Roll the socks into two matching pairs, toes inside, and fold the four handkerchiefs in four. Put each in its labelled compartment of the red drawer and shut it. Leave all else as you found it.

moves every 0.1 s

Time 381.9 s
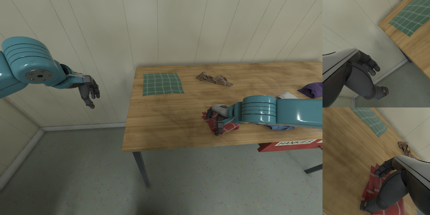C545 R554603328500600499494501600077t515502624i521594625m504596625e618535271 L432574337500600500515500401043t515482625i522424625m504424626e375541273 E500545

R500500503500499500500
R500501502t500496500i500501500m500504500
R499501502500499500500t500497500
R499500503i500499501
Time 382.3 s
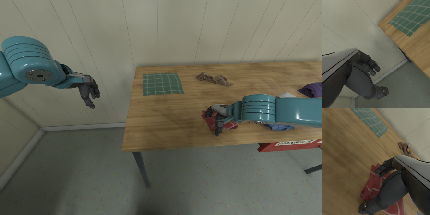C545 R554603329501600500493501600086t515498624i521597625m504600625e618535271 L432574337500600500515500401043t515482625i522424625m504424626e375541273 E500545

R499500502500499501500m500501500
Rm500500501
Rm500499500
Rm500498500
hold
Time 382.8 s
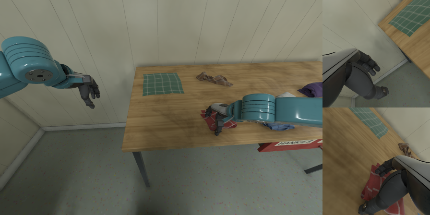C545 R554603330500600500492500600086t515497624i521597626m504599625e618535271 L432574337500600500515500401043t515482625i522424625m504424626e375541273 E500545

Rm499498501
Rm499498501
Rm500497501
Rm500497500
R501497500m500501500 L502500502
R500487500t500505501i500497501m500499500 L507501506500501500500
R500478500t500501500i500499500 L512501510500502500500
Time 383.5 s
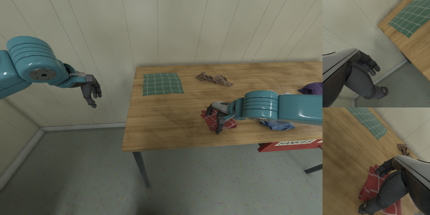C545 R554599330500600500492500600083t515499625i521596626m504598626e618534270 L434574338500600500514500401043t515482625i522424625m504424626e376541274 E500545

R500474500t500504500i500498500 L514501512500502500500
R500474500t500513501i500493501m500496500 L516501513500502500500
R499477501t500502500i500499500m500497500 L518501515500502500500e514497516
R497481504500501500500t500502499i500498499m500496499 L519501516501502500500
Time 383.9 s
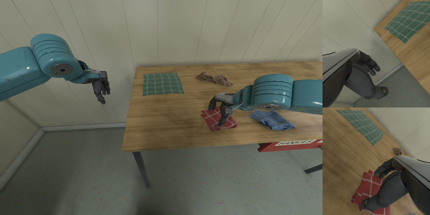C545 R553589330500600500492500600073t515505625i521592626m504594626e619530269 L441574344500600500511499401043t515482625i522424625m504424626e382541280 E500545

R494483508500502500500t500498499m500496500e491486508 L520501517501503500500
R491484513500502500500t500502500i500498500m500495500e488487512 L520502517500503500500
R487485517500502499500t500503500i500495500m500495500 L520502517500502500500
R484487522500502500500t500504500m500495500 L521502517500502500500
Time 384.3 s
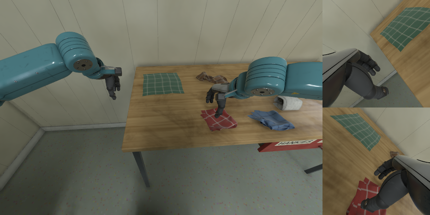C545 R549582336500600499496501600067t515506625i521588626m504589625e614525273 L450575351500600499507499400043t515482625i522424625m504424626e389541287 E500545

R480487526500502500500m500495500 L521502517501503500500
R478489529t500504500i500495500m500495500 L520501517501503500500
R476491532501502500500t500504500i500495500m500495500 L519502517500503500500
R476493533t500504500i500495500m500495500 L518501516
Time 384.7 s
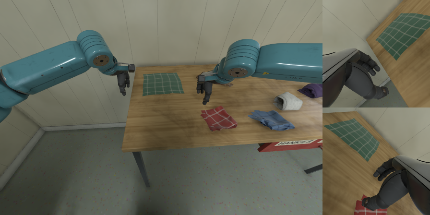C545 R540578349500600499498501600057t515511624i521583625m504582625e603522284 L458576359500600499503499400043t515482625i522424625m504424626e398541293 E500545

R476494533501501500500t500504500i500495500m500495500 L517501515501502500500
R476496533501501500500t500504500i500495500m500495500 L516501513501502500500
R477498531501502500500t500504500i500496500 L514501512500502500500
R481499525t500501500i500499500m500499500 L511501509
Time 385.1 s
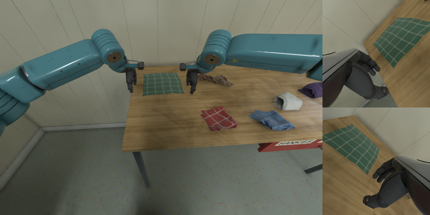C545 R530576362500600499501501600047t515515624i521577625m504577625e590522292 L465576364500600499500499400043t515482625i522424625m504424626e406541297 E500545

R490500513t501510499i500493499m500496499 L506500505501501499500
Rt500502500i500499500m500499500
hold
hold
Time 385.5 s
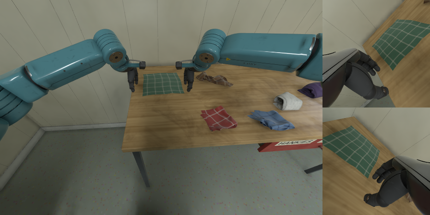C545 R528576364500600500501500600043t515518624i521576625m504576625e586523294 L466576365500600500499500400043t515482625i522424625m504424626e407542298 E500545

hold
hold
B506496503
B518490507
B532483513
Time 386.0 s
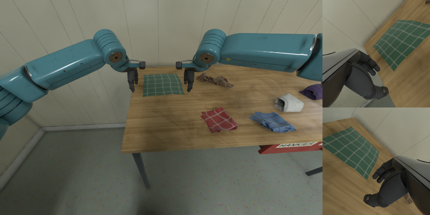C545 R528576365500600501501499600043t515518624i521576625m504576625e587523295 L466576365501600501499501400043t515482625i522424625m504424626e407542298 E500545

B542479517
B546477518
B543478517
B535481514
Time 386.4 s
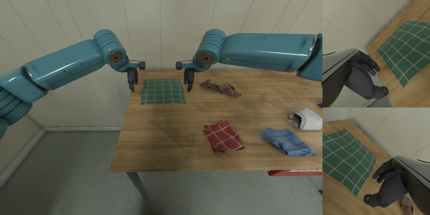C545 R528577364500600500501500600043t515518624i521576625m504576625e586523294 L466576365500600500499500400043t515482625i522424625m504424626e407542297 E500545

B523487510
B509495504
hold
R499498498
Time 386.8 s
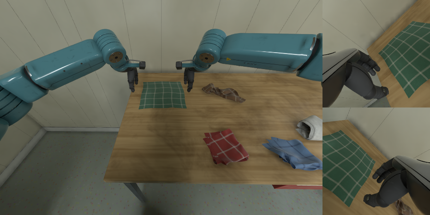C545 R528576364500600500501500600043t515518624i521576625m504576625e586523294 L466576365500600500499500400043t515482625i522424625m504424626e407542298 E500545

hold
hold
hold
hold
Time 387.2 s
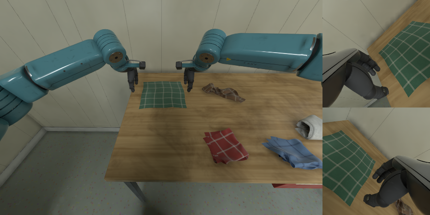C545 R528576364500600500501500600043t515518624i521576625m504576625e586523294 L466576365500600500499500400043t515482625i522424625m504424626e407542298 E500545

R499503513 L505503513
R497507527 L510507526
R495512534 L513512532
R496515534 L513514533
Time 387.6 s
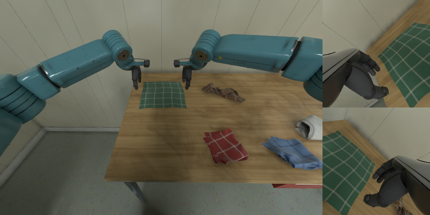C545 R527579373500600500501500600043t515518624i521576625m504576625e580526297 L469579373500600500499500400043t515482625i522424625m504424626e415542300 E500545

R496517532 L512517532
R496521530 L511521530
R497524526 L510524525
R497525520 L508525519
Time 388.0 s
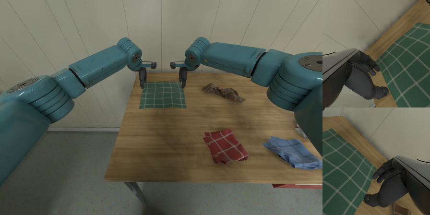C545 R526588386500600499501501600043t515518624i521576625m504576625e567533301 L474587386500600499499499400043t515482625i522424625m504424626e430545303 E500545

R498524514 L505525513
R499524508 L503525508
R500524504 L502524504
R500522501 L501522502
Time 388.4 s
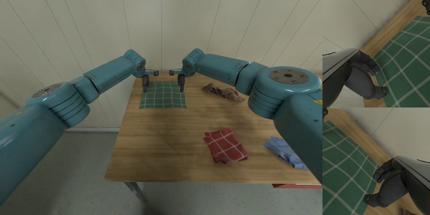C545 R526598390500600500501500600043t515518624i521576625m504576625e561541302 L476598390500600500499500400043t515482625i522424625m504424626e437549303 E500545

R500515501 L500515501
R500508500 L500508500
R499504500 L500504500
R500503500 L500503500
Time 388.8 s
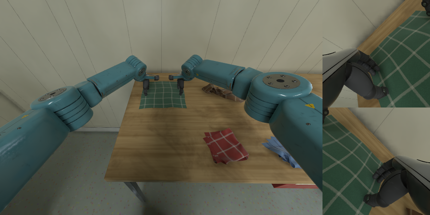C545 R525602390500600500501500600043t515518624i521576625m504576625e560543302 L476602390500600500499500400043t515482625i522424625m504424626e438552302 E500545

R500504500 L500504500
R500504500 L500504500
hold
Rt500501500i500498500m500499500 Lt500499500i500501500m501500500
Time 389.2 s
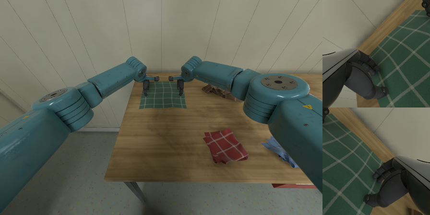C545 R525603390500600500501500600043t515518624i521576625m504576625e560544302 L476603390500600501499501400043t515482625i522424625m504425625e438552303 E500545

R500501499t500506499i500496499m500498499 L500503498i500502500m501501500
R500501498t501514498i500491499m500495499 Lt500497500i500503500m500503500
Rt502524494i500485497m500491498 L499503498t501494499i499503500m500502500
R501501499t503531490i499480495m500488497 L499503497t502484497i499510498m500506499
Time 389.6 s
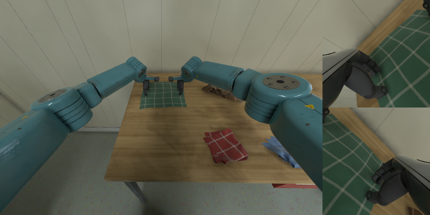C545 R525604390500600500501500600023t516531622i521567624m504571624e561543302 L476603390500600501499501400038t515480625i521427625m504427625e437552303 E500545

R500501498t502522493m500490498 L499503497t503473493i499517496m500509498
R500500498t498484505i500509503m500502502 L500502497t503469489i499521494m500512497
R500500498t498476507i501512504 L500501497t502479492m500510498
R500500498t498477506m500504502 L500501498t498517505i501491503m500497502
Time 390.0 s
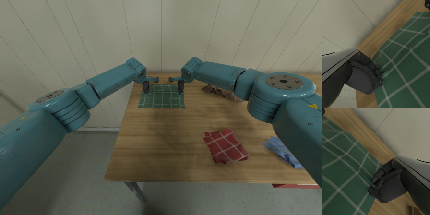C545 R526604389500600500501500600019t516532623i521565625m504567624e562543302 L476603388500600500499500400001t517456619i520441622m504438622e435553302 E500545

Rt499493502i501505502m500501501 L500501498t498521506i501490504m500494503e498498501
R500502498t500502500i500498500m500498500 L500501498t498516505m500496502e497497501
R500502498i500496499 L499501498i501496502m500499502
R500502498t500505499i500494499m500498500 L500502498t500498501i500501501m500501501
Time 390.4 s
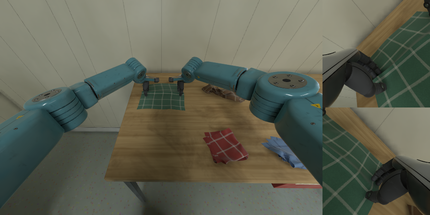C545 R525603388500600500501500600026t515526625i521568626m504566625e564543302 L476603388500600501499501400024t515473624i521434626m504434625e434552303 E500545

R500502498t501507499i500495499 L500503498t500493499i500503499m500501500
R500501498t502517495i499490497m500496498 L500503498t501484496i500509497m500504498
R500501498t503528490i499483494m500492497 L500503497t502476492i499515495m500507497
Rt504532484i499479491m501489495 Lt503473489i499517494m500509497
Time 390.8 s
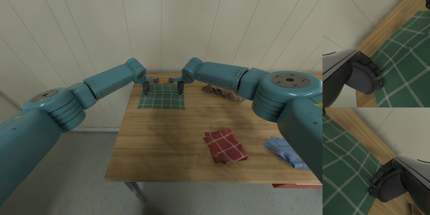C545 R525604387500600500501500600002t516542620i521556623m504562623e565542302 L476603387500600500499500400002t516458621i521443623m504438623e433552302 E500545

R500500498t503523488m501491497 L500501498t503476488i499516493m500509497
R500500498t503522489i499483493m500493498 L500501498t503476487i499517492m500507497
R501501498t503522488 L500501498t504475487i499519492m500507498
R501500498t503523487i499481492m500493497 L500501498
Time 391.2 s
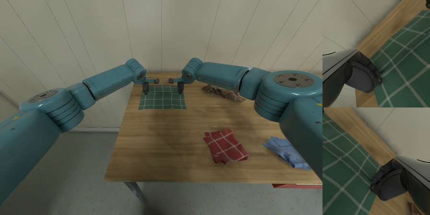C545 R525604386500600500500500600000t516545620i520556623m504557623e566542302 L476604386501600500499500400000t514456621i517442623m504443622e432553302 E500545

R500501498t504524487i500480491m501492497 L499501497t505475486i503521491m501507497
R500501498t504525487 Lt506473486i504522491m501508497
R500501498i499480491m500492497 L499501498
R501501498i500479490m500491496 L500501498t506473485
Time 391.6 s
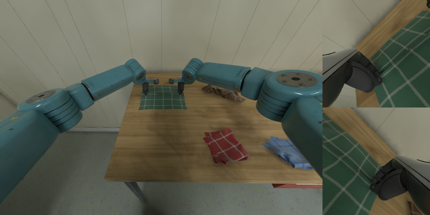C545 R525603385500600500501500600000t516545621i520557624m504557623e567541302 L476603385500600500499500400000t514456621i517442624m504444623e430553302 E500545

Rt504526486i500478490 Lt505472484i503523489m500508496
hold
R500501500
Rt504527485i500477489m501491496 Lm501508496
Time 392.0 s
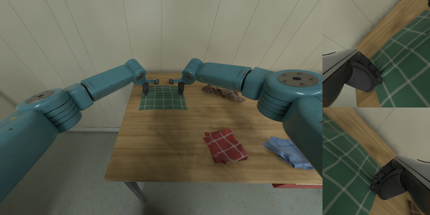C545 R525603385500600500501500600000t515545621i519557624m504555623e567541302 L476603385500600500499500400000t515456621i518442624m503445623e430553302 E500545

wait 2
Ri498477489
hold
Rt504527485
Rm500491496
hold
Ri498477489
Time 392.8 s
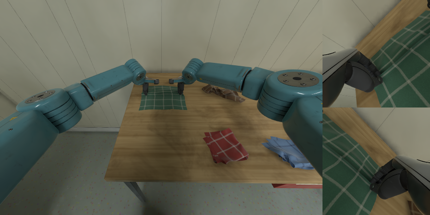C545 R525603385500600500501500600000t516546621i521556625m504554623e567541302 L476603385500600500499500400000t515456621i518442624m504445623e430553302 E500545

hold
Ri498476488
Rt504528484
hold
R500500500m501491495 L500501500
R500496500 L500497500
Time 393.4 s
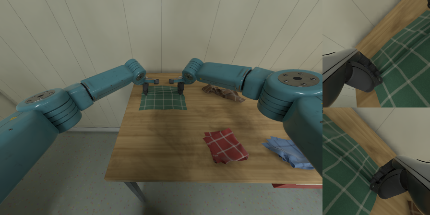C545 R525603385500600500500500600000t516546621i521555625m504554623e568541302 L476603384500600500499500400000t515456621i518442624m504445623e430553302 E500545

R501492501m501491496 L500492501
R501488501 L500487501
R500487500 L500486501
R500487500 L499486501
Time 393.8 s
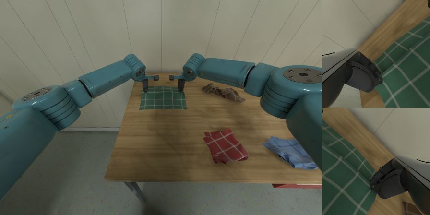C545 R525598385500600500501500600000t516546621i522555625m505554624e568539302 L476598385500600500499500400000t515456621i518442624m504445623e430551302 E500545

R500486500 L499487501
R500485500m500490495 L500486500
R500485500 L500485500
R501485499 L500484500
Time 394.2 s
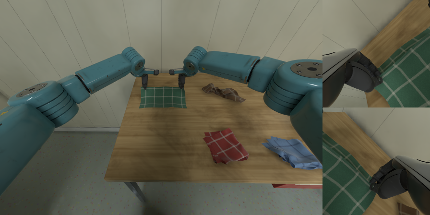C545 R526592385500600500501500600000t516546621i522555625m504554624e569536301 L476592385500600500499500400000t515456621i518442624m504445623e430548303 E500545

R501484499 L500485500
R500484499 L500484500
R500484499 L500483499
R501482499 L500483498
